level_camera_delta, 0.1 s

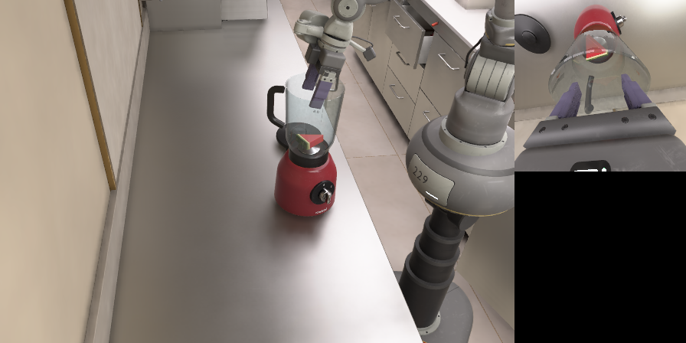R 138 583 999, -26 97 -3, 12 0 -99, 74. Camera 918, 1 64 77, 100 -1 0

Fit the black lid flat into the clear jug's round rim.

R505448503500500500500
